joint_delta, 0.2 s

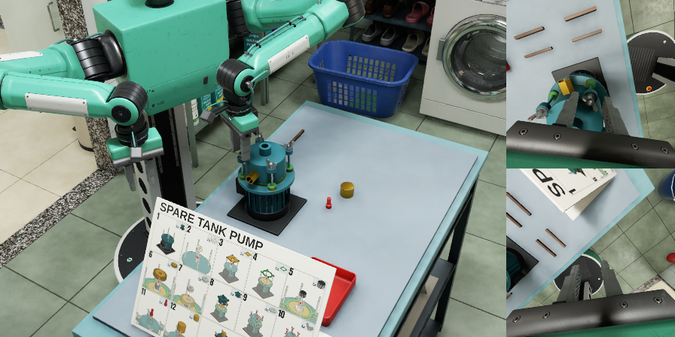R joints 131 56 -122 112 -69 86 58, 517 -314 260, -1 -1 -100, -16 -99 1, 32. L joints 110 13 -101 100 109 -80 170, 506 -41 219, 0 0 -100, -100 7 0, 38. Torso joints 629. Base. Camera 1564 -676 1123, -67 42 -61, 56 83 -4

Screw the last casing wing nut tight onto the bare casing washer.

L501500499502496501502469 B500500500
